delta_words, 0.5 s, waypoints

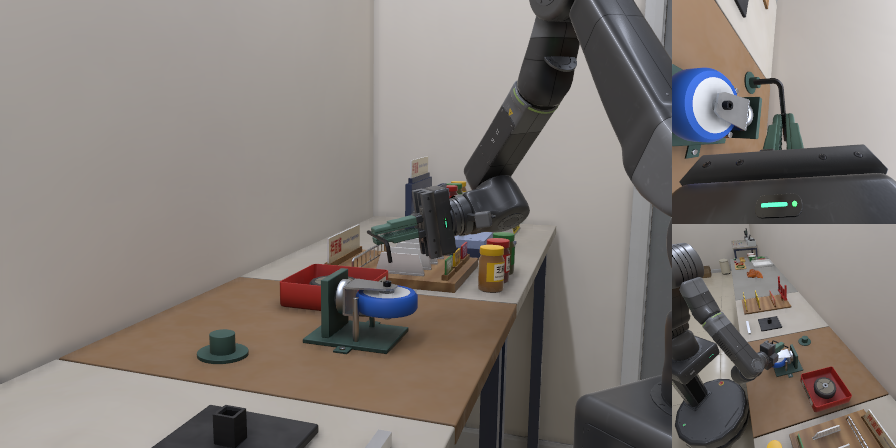R 71 202 1090, -95 17 -27, -16 -99 -6, 6. Base. Camera 375, 0 17 99, 100 1 0

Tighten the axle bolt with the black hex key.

R right 4 down 30 away 31 tipnear 3 tipleft 9 close 6 B500500500
